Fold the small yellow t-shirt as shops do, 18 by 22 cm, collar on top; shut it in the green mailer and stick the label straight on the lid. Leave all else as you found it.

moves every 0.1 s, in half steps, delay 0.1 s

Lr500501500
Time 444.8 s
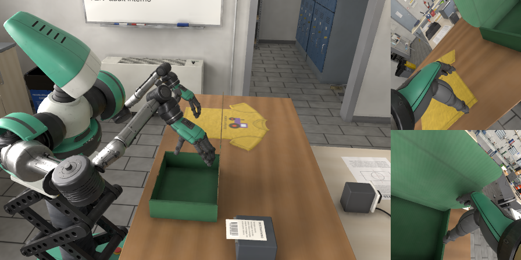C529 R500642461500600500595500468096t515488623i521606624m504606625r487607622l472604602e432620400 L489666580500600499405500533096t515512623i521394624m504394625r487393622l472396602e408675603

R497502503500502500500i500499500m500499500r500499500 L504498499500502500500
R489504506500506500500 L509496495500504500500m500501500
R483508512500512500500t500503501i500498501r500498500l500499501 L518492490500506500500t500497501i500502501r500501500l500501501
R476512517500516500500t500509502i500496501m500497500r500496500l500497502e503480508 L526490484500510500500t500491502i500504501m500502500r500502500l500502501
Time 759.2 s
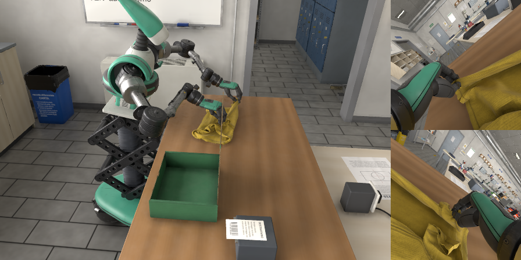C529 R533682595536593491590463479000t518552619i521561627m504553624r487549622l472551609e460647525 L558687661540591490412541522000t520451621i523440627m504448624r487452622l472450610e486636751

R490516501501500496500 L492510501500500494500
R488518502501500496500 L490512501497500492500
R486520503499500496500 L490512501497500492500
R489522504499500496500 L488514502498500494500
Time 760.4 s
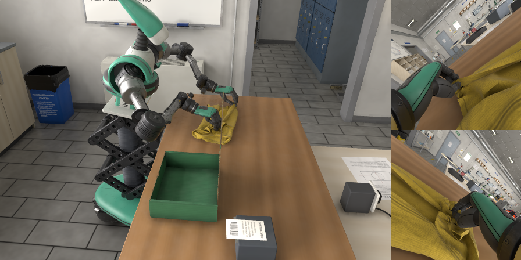C529 R528691596542590490588457480000t518552619i521561627m504553624r487549622l472551609e457652525 L554693662549587488416550521000t520451621i523440627m504448624r487452622l472450610e483641752

hold
hold
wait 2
R500498500501500502500i498470486 L500496500501500504500
R500498500501500504500t501520488i498474489m501493496r500501500l500501501 L500494500502500506500t500476486i497527489m500508496r500499500l500498500e506486500
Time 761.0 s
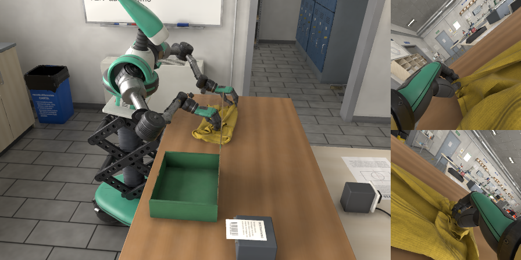C529 R528691596542590490588457480000t518552619i521561627m504553624r487549622l472551609e457652525 L554693662548587488416550521000t520451621i523440627m504448624r487452622l472450610e483641752

R500498500502500506500t499502499i499486495m500500499r500506500l499505501e506492498 L500494500503500508500t497494497i498514494m500500499r500493500l500494500
R500498500502500506500t497488505i499494498m500503501r500508500l500507500 L500496500501500508500t496508503i499506498m500496501r500492500l500492500
R500496500502500506500t496479505i498501498m500509501r501508500l500509500 L500496500501500508500t496517504i500499498m500490501r501491500l500490500
R498494501502500506500t495480506i498496498m500506501r500504500l501505500 L500494500503500508500t495514504i499504498m500495501r500496500l500495500
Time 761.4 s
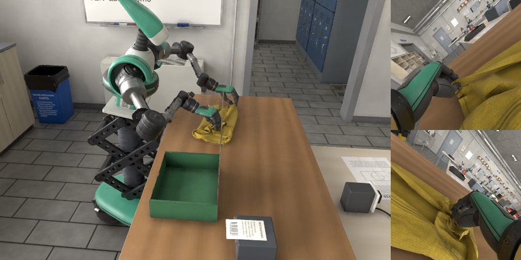C529 R528691596539592491589460479000t519551619i522561627m504554624r487554622l471555609e458650525 L554692662544589489414545522000t519452621i522440627m504446625r487447622l472445610e485639752

R498494501500500506500t496479502i499504498m500509500r500508500l501508500 L500494500503500508500t496517501i500496498m500492500r500492500l500494500
R499494498501500508500t499495501i500502500m500502500r500504500l501503500 L499496498501500510500t499504500i500499500m500499500r500497500l500497500
R500494500501500508500t500496499i500507500m500505500r500507500l500507500 L500496500502500512500t500505500i500493501m500494500r500492500l500493500
R498492501503498509500t501501500i500504501m500502500r500503500l500503500 L496496501503500514500t501500500i500496501m500498500r500497500l500496500
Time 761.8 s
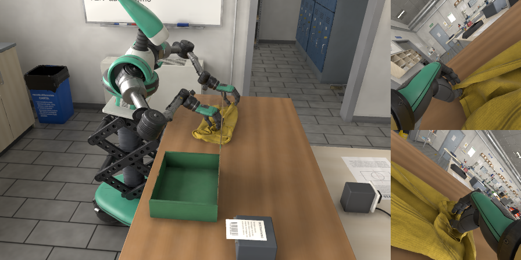C529 R528690596535593492591464479019t514527625i521561625m504563625r487562622l473564609e458650525 L554692662538592490411540522017t514471625i521440625m504438625r487439622l472438610e485638751

R494490502503496514500t501498499i500505500m500504500r500505500l500505500 L486496503504500518500t501503500i500494500m500495500r500494500l500494500
R492486501503496516500i500502500 L476496504506500523500t501500500i500499500m500499500r500499500l500498500
R490484501504496518500t500497500i500503500m500503500r500503500l500503500 L472496505507500525500t500503500i500496500m500497500r500496500l500496500
R490482501504494518500r500502500l500502500 L472496505507502525500t500502500i500498500m500499500r500499500l500498500
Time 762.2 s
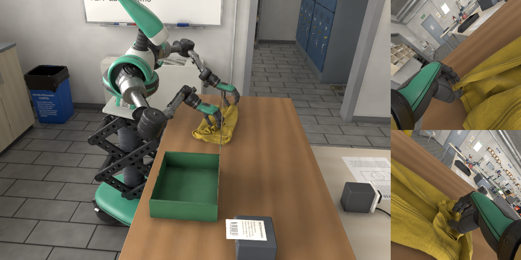C529 R527688597526596494594473480024t515527624i521566625m504566625r487567622l473569609e458648524 L551691662527596493407528523023t515472625i521434625m504434625r487434622l472432610e486635751

R492478501501486516500t500497500i500503500m500503500r500503500l500503500 L479490505505508520500t500504500i500496500m500497500r500496500l500496500
R496472499501480515500i500503500m500503500l500503500 L485482505505512515500t500502500i500499500m500499500r500499500l500499500
R498466501501476515500t500497500i500503500m500503500r500503500l500503500 L487470505504518511500t500504500i500497500m500496500r500496500l500497500
R500462500500474513500m500502500l500503500 L489462504503520508500t500502500i500499500m500498500r500499500l500499500e488470513
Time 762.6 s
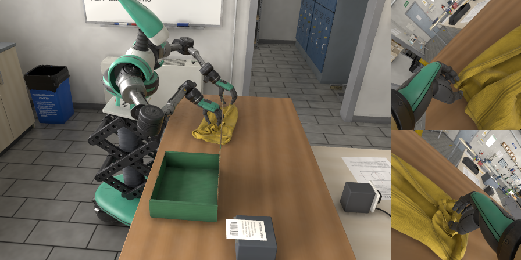C529 R525683597515599498598485489030t515524624i521569625m504569625r487570622l473572609e457643522 L546689664512599496405513529029t515475625i521431626m504432625r487431622l472429610e485632752

R498462501501470510500t500497500i500502500m500502500r500503500 L493460505502522506500t500504500i500497500m500496500r500497500l500496500e487472511
R497466499501468508500i500502500m500502500l500502500 L497464503502522506500t500501500m500499500r500499500l500498500
R496472499502468506500 L502468506501526504500t500502500i500497500m500498500r500497500l501497500
R494476500501466502500t500499500i500502500m500502500r500501500l500501500 L503474508501528502500
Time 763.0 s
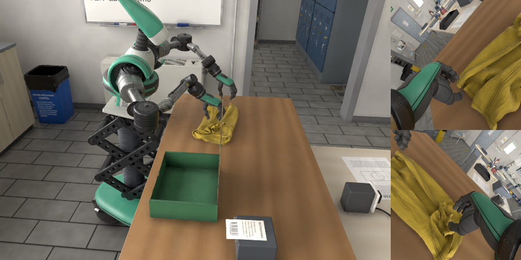C529 R524676597508600500599492509035t515521624i521572625m504572625r487573622l473575609e454638520 L544682664507600497410508543035t515478625i521429626m504428626r487428622l472426610e483627755

R492478501500464500500i500501500m500501500l500501500 L508478510501530502500t500502500m500498500
R489478500500462500500t500499500i500501500m500501500r500501500l500501500 L510478511500530500500i500499500r500499500
R489480500501462502500t500499500 L513478512500530500500l500499500
R488480502501464502500t500498500i500501500m500501500r500501500l500501500 L513480512500530500500t500502500i500499500m500499500r500499500
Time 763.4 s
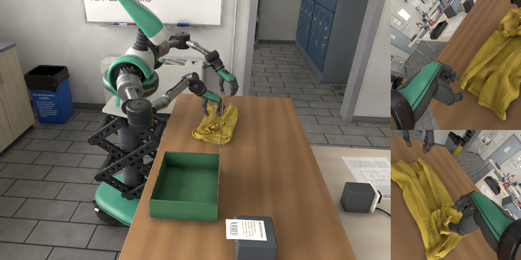C529 R522671597506600502594493534038t515521624i521574625m504574625r487574622l473576609e448634517 L546677666505600496421507561038t515479625i521427626m504427626r487426622l473424610e480625757

R486482503500464500500 L517480513500532500500
R486482503502462499500i500501500m500501500r500501500l500502500 L522482516500532500500i500499500m500499500r500498500l500498500
R485484501502462499500 L525482517500530500500
R484486501500464500500t500499500i500501500m500501500r500502500 L527486516500530500500t501501500i500499500m500499500
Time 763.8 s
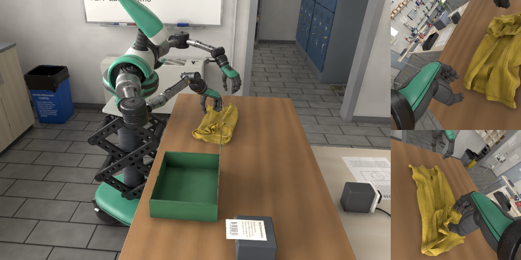C529 R520667598506600504582493557040t515519624i521574625m504575625r487575622l472577609e444632516 L549673669504600494436507577040t514481625i521426626m504426626r487425622l473423610e480625757

R482490502500464500500 L531488517500530500500
R482492502501462502500t500498500i500501500m500501500l500501500 L534490518500532500500t500502500i500498500m500498500r500499500
R480494503501462502500i500501500m500501500 L536490519500532500500t500501500i500499500
R480496503500464500500 L536494519502528499500
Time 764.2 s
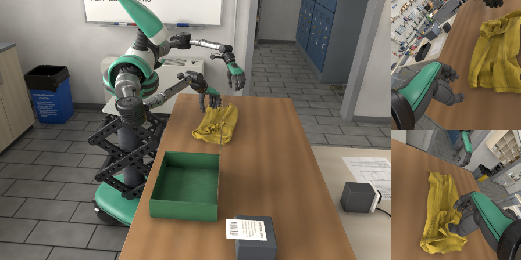C529 R516665598504600505564493577042t515518624i521575625m504576625r487577622l472578609e442631515 L556670672503600493454507588042t515482625i521425626m504424626r487424622l473422610e483626755

R487498500500478500500 L524498513502518499500e516496486
hold
hold
L500498500
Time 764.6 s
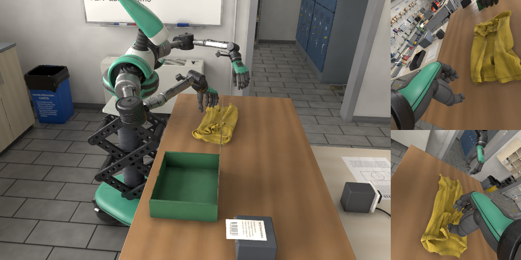C529 R514665598503600506550493586044t514517624i521576625m504576625r487577622l472579609e442631515 L561670675502600494467507594044t515482625i521424626m504423626r487423622l473422610e487625751

hold
Li500499500
Lt515494500i500490500m500496501r500499500
Lt540474493i502465494m500482502r500488501l498495499
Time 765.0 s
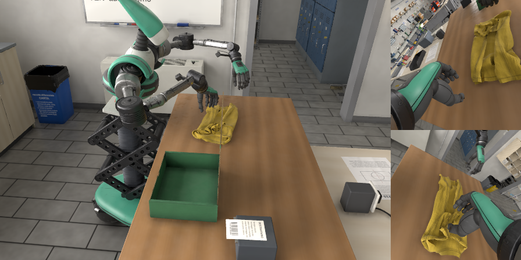C529 R513664598503600506550493586044t514517624i521576625m504576625r487577622l472579609e442631515 L561670675502600494466507594044t515482625i521424626m504423626r487423622l473422610e487625751

Lt552452478i504447483m500449495r498472499l495487497
Lt538436461i505449476m501433479r496444484l490469488
Lt503434454i503470481m501449479r496449480l490464480
Lt485454466i502487489r497466481
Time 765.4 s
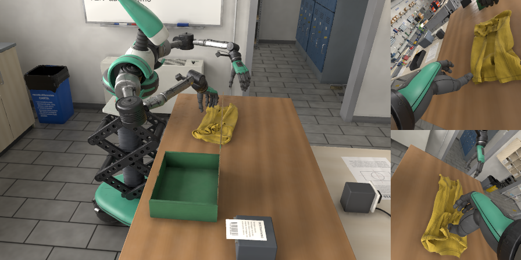C529 R513664598503600506550493586044t514517624i521576625m504576625r487577622l472579609e442631515 L561670675502600494466507594051t569440606i525373612m504376623r485393621l468408606e487625751

Lt485479485i501492492m500491491r499485487l497486488
Lt491495499m500494494r499493492l499493493
Rt501500500i500501500 Ll499496496
Rt516508501i501511500m500505501r500501500 Lr500498498
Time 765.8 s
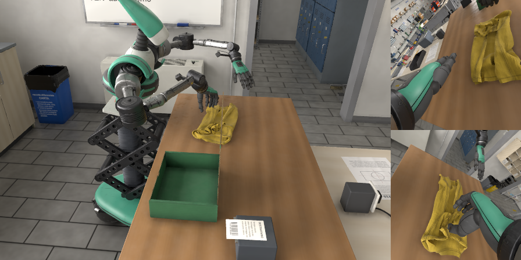C529 R513664598503600506550493586044t514517624i521576625m504576625r487577622l472579609e442631515 L561670675502600494466507594028t557396574i527357598m504349604r482357600l461379588e487625751

Rt541526494i502531496m500517502r499512501l499504499 Lt499500500
Rt552548478i504555482m500551495r498529499l495517496 Lt501500499
Rt538563461i504550477m500567480r496556484l491529489 Lt500500499
Rt503565454i504536476m501550481r496551480l490533482
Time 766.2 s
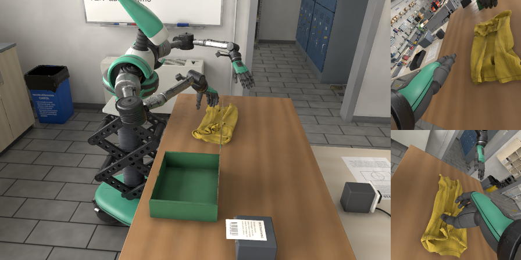C529 R513664598503600506550493586048t553539620i523607622m504596628r486589623l471584609e442631515 L561670675502600494466507594030t555396575i527357597m504347602r482355597l460377585e487625751

Rt486545468i502516485m501528481r498532483l493527480
Rt485523482m500510490r499513490l496515487
Rt493506496m500507493r500507492l498508492
Rt497501501l499503498 L497500499
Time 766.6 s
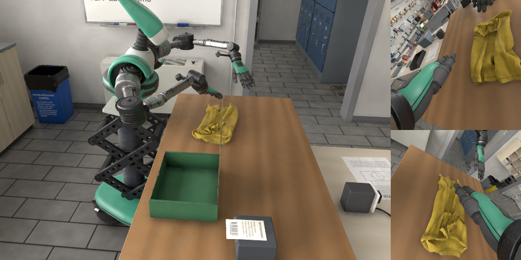C529 R513664599503600506550493586028t558603574i526642598m505650605r483639604l461620588e442631515 L561670675502600494466507594030t555396574i527357597m504347602r482355597l460377585e487625751

R499504498502500499500r500503496l500502498 L494504496497500499500
R501512496505502496500t499500501 L487510494493502498500
R503520490507506495500l500501499 L480516490490504497500
R504526486508508493500t501500499l499502498 L475522488489504498500
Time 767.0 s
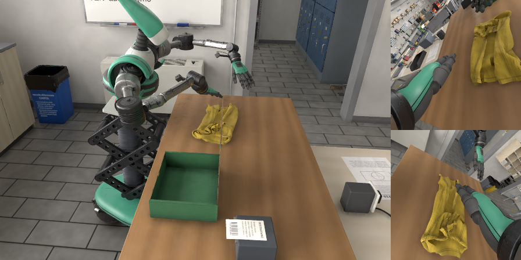C529 R514666598504600508551491586030t556604575i527643597m504654602r483644598l461622587e441631515 L560671674503600492467509594030t555396574i527357597m504347602r482355597l460377585e486626752

R503534484512508492500t500500499 L469528485486504496500
R505540483513510489500l500501498 L467534484483506495500
R505542485515510488500l500500499 L468536486483506495500
R506542487515510488500l500499501 L470538487482506496500
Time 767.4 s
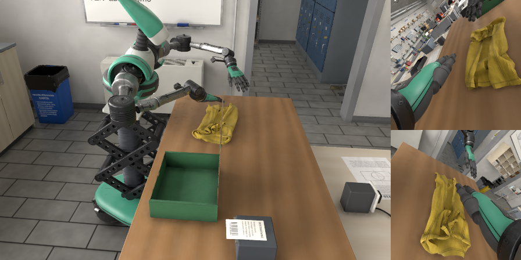C529 R515672595511598515555482581030t555604574i527643597m504654602r483644598l460624584e433629514 L554676671505598482470519594030t555396574i527357597m504347602r482355597l460377585e481630756

R504542488516510490500l500499501 L475540488481506494500
R502542489515510488500 L477540489481506494500
R502544489515510488500 L482540491483506495500
R501544491515510488500 L485542495483506495500
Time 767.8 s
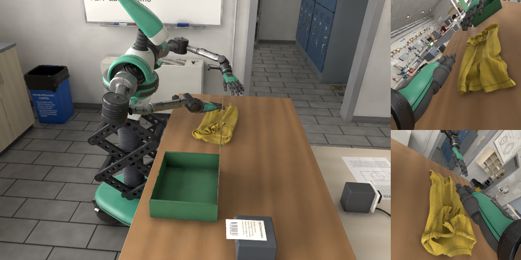C529 R517681593520595524559469574030t555604574i526643597m504654602r483644598l460623585e427627513 L548684668508595469475532591030t555396574i527357597m504347602r482355597l460377585e477635758

R500544494514510491500 L490542497483506495500
R499544498512508492500 L496542499486504496500
R498546501507506495500 L498542501491502499500
R499546498 L498544501e504514494
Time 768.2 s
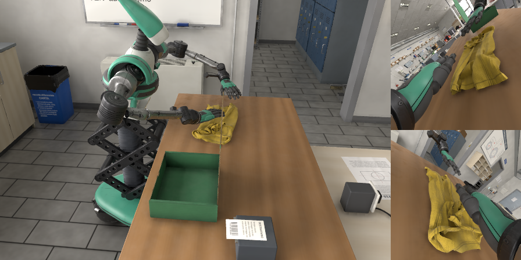C529 R517690592529590532561457567030t555604574i526643597m504654602r483644598l460623585e426628514 L546692667510590458480543588030t555396574i527357597m504347602r482355597l460377585e475640758

R499546498 L499544498
R500544500 L499544498
R498540501 L500542500
R498534501 L500534500
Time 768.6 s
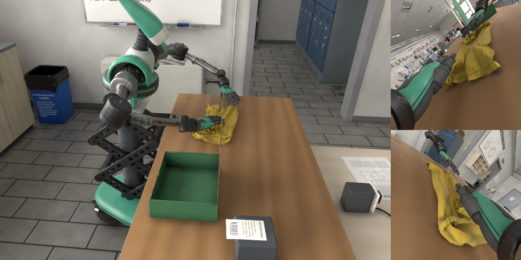C529 R517700592530590532562456565030t555604574i526643597m504654602r483644598l460623585e428632514 L546702666509590457480544587030t555396574i527357597m504347602r482355597l460377585e476644757

R499526498 L500526500
R500518500 L500518500
R500510500
L500502500
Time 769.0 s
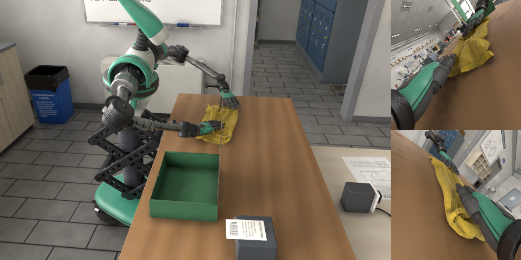C529 R517706592529590532562457565030t555604574i526643597m504654602r483644598l460623585e430635514 L546708666509590457480544587030t555396574i527357597m504347602r482355597l460377585e476647756

hold
hold
R498502501 L498502501
R500504500 L498504501
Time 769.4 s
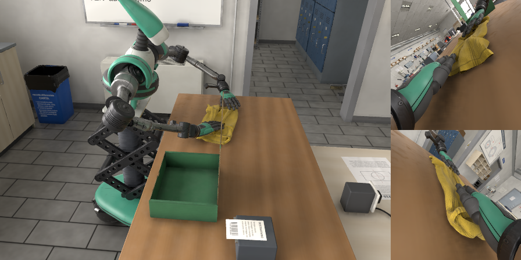C529 R517706592530590532562457565030t555604574i526643597m504654602r483644598l460623585e430635514 L546708666509590457480544587030t555396574i527357597m504347602r482355597l460377585e476647756

R500504500 L500504500
hold
hold
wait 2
R500502500 L500502500
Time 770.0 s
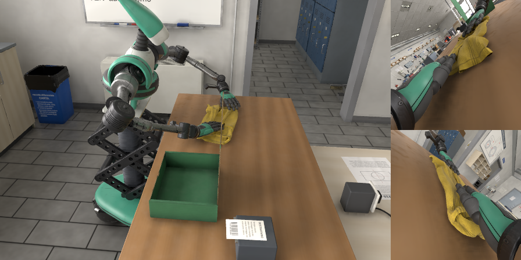C529 R517707592530590532562457565030t555604574i526643597m504654602r483644598l460623585e430635514 L546709666509590457480544587030t555396574i527356597m504347602r482355597l460377585e476647755

R500504500 L500506500
hold
hold
hold
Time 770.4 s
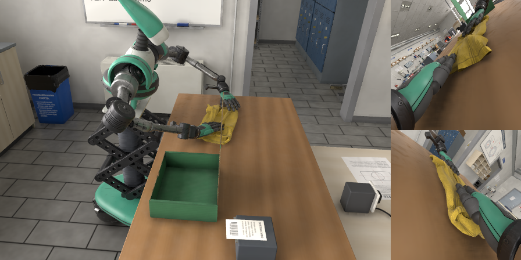C529 R517708592530590532562457565030t555604574i526643597m504654602r483644598l460623585e430636514 L546709666509590457480544587030t555396574i527356597m504347602r482355597l460377585e477648755

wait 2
R500504500 L500502500
R500506500 L498504501
hold
L500502500
hold
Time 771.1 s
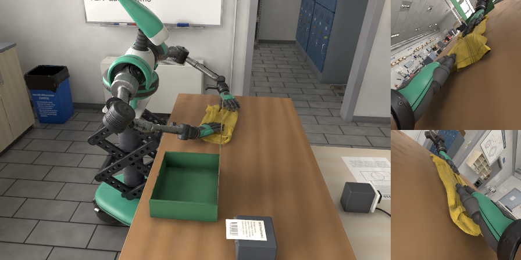C529 R517709592529590532562457565030t555604574i526643597m504654602r483644598l460623585e430636514 L546710666509590457480544587030t555396574i527356597m504347602r482355597l460377585e476648755

hold
L500498500
hold
R498502501 L500502500
R498506501 L500504500
L500504500
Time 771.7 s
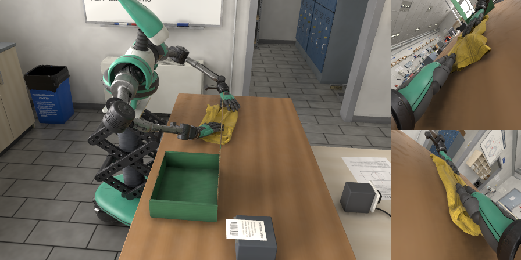C529 R517709592530590532562457565030t555604574i526643597m504654602r483644598l460623585e430636514 L546710666509590457480544587030t555396574i527356597m504347602r482355597l460377585e477648755

hold
hold
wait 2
R499490498m500499501 L500490500
R499476498 L498476501
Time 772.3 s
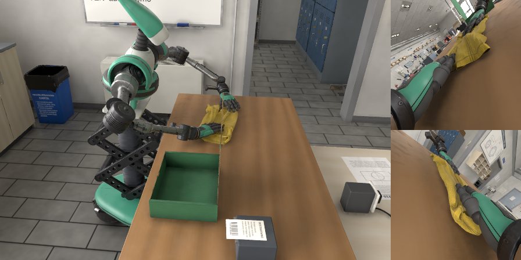C529 R517709592530590532562457565030t555604574i526643597m504654602r483644598l460623585e430637514 L546711666510590457480544587030t555396574i527356597m504347602r482355597l460377585e477648755

R500462500 L500462500
R500452500 L500452500
R500444500498496501500m500500499 L500444500502502499500
R500442500496492501500 L499438498504504499500
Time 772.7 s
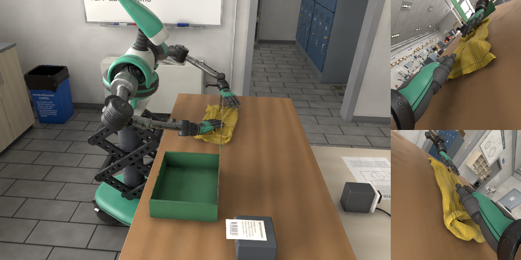C529 R517702592530590532562456565029t555604574i526643597m504653603r483644598l460623585e429633514 L546704666509590457480544587030t555396574i527356597m504347602r482355597l460377585e476646756

R499442496493486505500m500501499 L500440489506508500500
R494444489490480508500 L500442481509510501500e523472492
R490446484488476508500 L502444470510512503500e530472488
R486448477487476506500 L503446459511512502500
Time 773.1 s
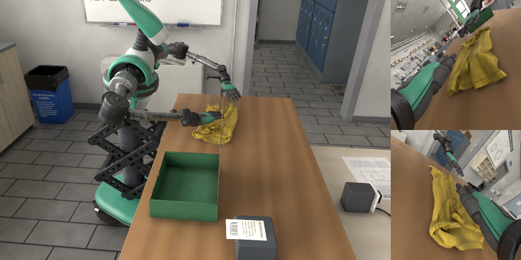C529 R516691591524592530556461573030t555604574i526643597m504654601r483644598l460623585e426628514 L546692665508591460484540590030t555396574i527356597m504347602r482355597l460377585e477640757

R480450473487478506500 L501450449511512502500
R476452468488478508500 L500450441511512500500
R472456463488476508500 L502454432511510500500
R471460459488476508500 L503458425511510500500
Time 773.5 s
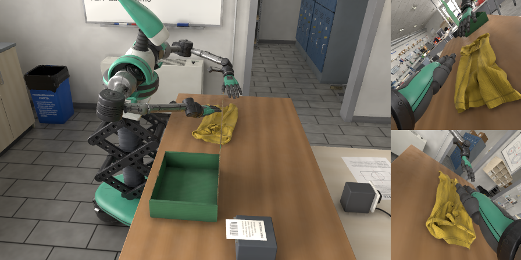C529 R512680585515596525545471585030t555604574i526643597m504654602r483644598l460623585e423624514 L546682655503594467492533594030t555396574i527356597m504347602r482355597l460377585e486636752

R472468461490480508500 L504466427509510501500e550478449
R475474464492484507500 L503474435507510502500
R479482471493486505500 L502482451504506501500
R485488480495490504500e494502500 L500488464504504499500
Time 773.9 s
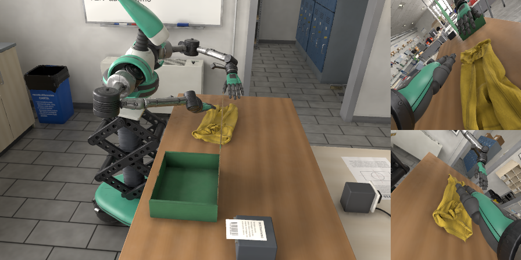C529 R506673577507598519533480592030t555604574i526643597m504654602r483644598l460623585e420621514 L547675641500597474499526597030t555396574i527356597m504347602r482355597l460377585e496632741

R492494488 L499492479502502499500
R497496497498498501500
hold
hold
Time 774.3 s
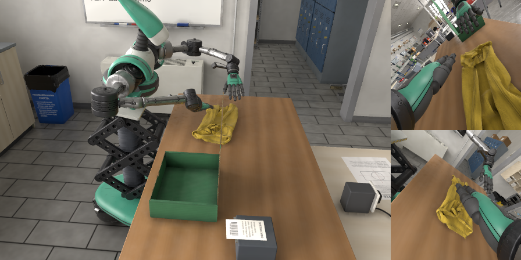C529 R504672574505598517529482594030t555604574i526643597m504654602r483644598l460623585e419621514 L547673636500597476501524597030t555396574i527356597m504347602r482355597l460377585e499631737

R500500500
Lt511508504i499505505m500502502
Lt523533521i497514514m500513511r501506506l501501501
Lt515563539i495529523m500530520r503516514l503505507
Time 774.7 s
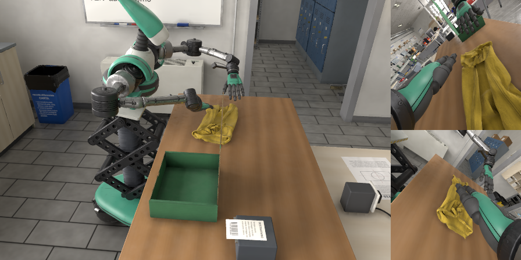C529 R504672574505598517529483594030t555604574i526643597m504654602r483644598l460623585e419621514 L547673636500597476501524597031t560400576i526359600m504348603r482355598l460377585e499631737

Lt481586546i496530521m500533518r504524518l508512513
Lt441588532i497521513m500533512r504529517l509515514
Lt444558514i499513506m500520505l507510509
Lt464531499r501514506l504504503
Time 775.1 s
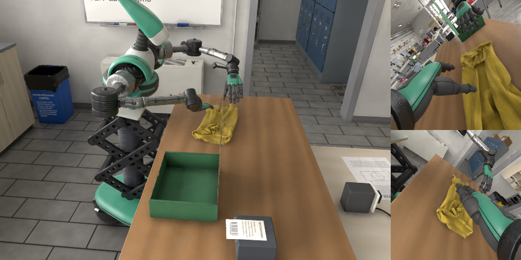C529 R504672574505598517529483594030t555604574i526643597m504654602r483644598l460623585e419621514 L547673636500597475501525597090t539493626i522390622m504387624r487384618l469390598e499631737

Lt487511497l502504503
hold
Rt511492505i499496505m500497503
Rt523468521i497485515m500487512r501495506l501499502 Lt499501500
